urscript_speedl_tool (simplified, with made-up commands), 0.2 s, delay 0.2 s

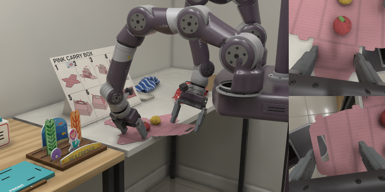R 156 522 1453, -31 93 -22, -82 -15 55, 93. L -36 542 1421, 32 81 49, 84 0 -55, 80. Base. Camera 561, 0 27 96, 100 0 0

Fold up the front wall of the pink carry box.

right: speedl(in_tool([0.029, 0.120, -0.117, -0.05, 0.10, -0.02]), a=5)
right: rq_move(6)
left: speedl(in_tool([0.001, 0.002, 0.000, 0.00, 0.00, 0.00]), a=5)
left: rq_move(38)
set_base([0.000, 0.000, 0.00])
